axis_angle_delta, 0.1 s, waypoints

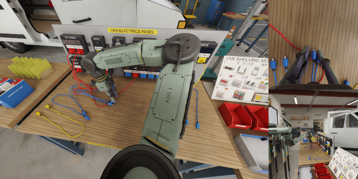R 604 196 62, 1 -26 -97, -100 -4 0, 24. Base. Head 8 46. Camera 236 11 530, 69 10 -72, 15 -99 0

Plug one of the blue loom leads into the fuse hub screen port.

position: -0.1 -0.6 -2.3; rotation: -0.35 -0.08 -0.93 0.8
base: 0.0 -0.1 0.0
head: 0.2 -0.1
